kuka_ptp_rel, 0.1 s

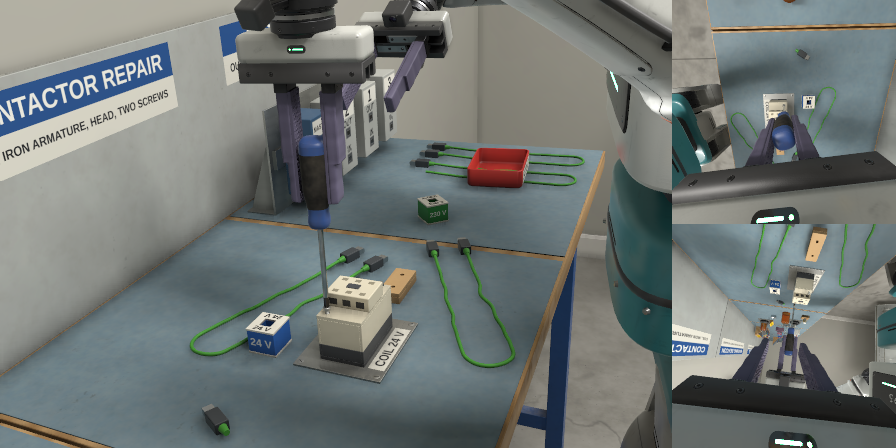R joints 102 77 -96 115 -33 50 120, 431 -145 260, 17 89 -42, -98 19 0, 55. L joints 127 19 -112 92 -56 82 151, 441 63 214, 0 0 -100, 100 -4 0, 29. Torso joints 386. Base. Camera 218 734 478, 27 -88 -40, -96 -26 -7

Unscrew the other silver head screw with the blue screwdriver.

R: PTP_REL {A1 0.01, A2 -0.06, A3 -0.01, A4 -0.01, A5 -0.03, A6 -0.03, A7 0.05}
L: PTP_REL {A1 1.05, A2 0.83, A3 0.57, A4 -0.38, A5 0.73, A6 1.61, A7 -0.71}
L: GRIP(0.0)
